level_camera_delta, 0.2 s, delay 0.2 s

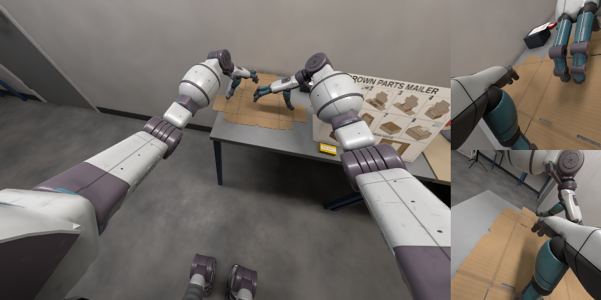R 252 549 638, -8 100 1, -95 -8 29, 119, tips 21 -42 132, 30 154 136, 5 154 136. L 99 558 770, 10 99 6, -81 11 -58, 119, tips 21 45 130, 30 -160 130, 6 -160 131. Base. Camera 1380, 0 84 54, 100 0 0

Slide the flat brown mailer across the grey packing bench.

R514512553502501499500t501497498i500506495m500506495 L509501504501501499500t500500500i500500500m500500501 B500500500
